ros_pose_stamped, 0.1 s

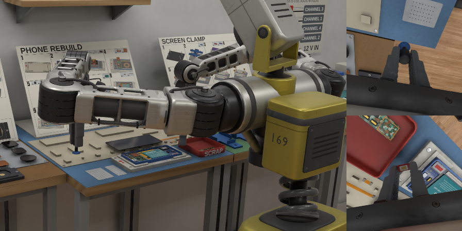R 402 -47 41, 0 0 -100, -76 66 0, 19. L 422 307 94, 0 0 -100, -100 4 0, 16. Base. Camera -825 1048 602, 73 -62 -28, -64 -77 6
right_pose: {position: {x: 0.4022, y: -0.0474, z: 0.0409}, orientation: {x: -0.415, y: 0.910, z: -0.002, w: 0.001}}
right_gripper: {position: 0.0193}
left_pose: {position: {x: 0.4224, y: 0.3074, z: 0.0941}, orientation: {x: -0.691, y: 0.723, z: -0.002, w: 0.001}}
left_gripper: {position: 0.0165}
base: {forward: 0.0000, left: 0.0000, turn_left: 0.000}

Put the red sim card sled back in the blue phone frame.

right_pose: {position: {x: 0.3945, y: 0.0060, z: 0.0408}, orientation: {x: -0.272, y: 0.962, z: 0.003, w: 0.001}}
right_gripper: {position: 0.0161}
left_pose: {position: {x: 0.4222, y: 0.3072, z: 0.0942}, orientation: {x: -0.691, y: 0.723, z: -0.002, w: 0.001}}
left_gripper: {position: 0.0000}
base: {forward: -0.0002, left: 0.0000, turn_left: 0.000}
